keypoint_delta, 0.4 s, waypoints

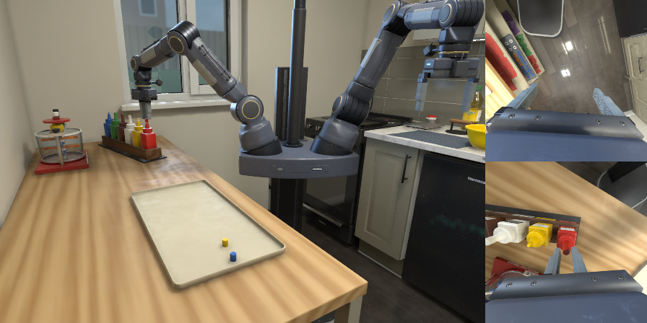R -431 196 1324, 0 100 0, 86 0 -50, 21. L 528 90 788, 0 100 0, 100 0 0, 110. Base. Camera 395, 0 29 96, 100 0 0

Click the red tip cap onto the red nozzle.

R500493500519500488483500509 L500500500 B500500500
